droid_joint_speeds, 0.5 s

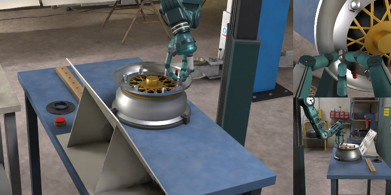R joints -72 22 98 32 -94 133, 162 437 142, 0 0 -100, 62 -79 0, 15, tips 0 -16 152, 14 8 152, -14 8 152. Torso joints 824. Base. Camera 264 2001 813, 1 -90 -44, -100 -3 4

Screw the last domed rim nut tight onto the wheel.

[0.00, -0.02, -0.07, 0.02, 0.04, -0.10, 1.00, 0.000, 0.013, -0.005, -0.016, -0.008, -0.006, 0.016, -0.009, -0.007, 0.000, 0.000, 0.000, 0.000]
